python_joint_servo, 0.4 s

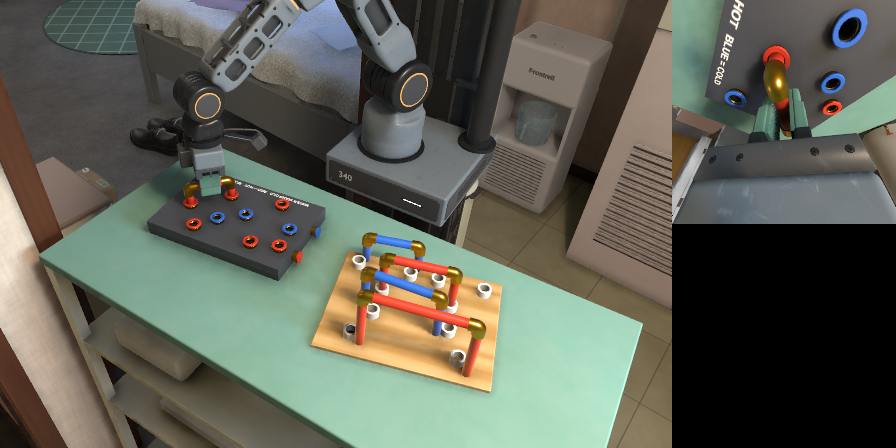R joints 23 25 104 0 50 15, 479 -178 934, 2 -1 -100, 61 79 0, 15. Torso joints 468. Base. Camera 1107 490 1623, -64 -39 -66, -54 84 3
arm.servo_j([0.402, 0.429, 1.808, -0.003, 0.878, 0.262])
arm.gripper.move(0.015)
torso.move(0.468)
base.move(0.000, 0.000, 0.000)

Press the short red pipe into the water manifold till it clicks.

arm.servo_j([0.401, 0.432, 1.800, -0.004, 0.892, 0.272])
arm.gripper.move(0.030)
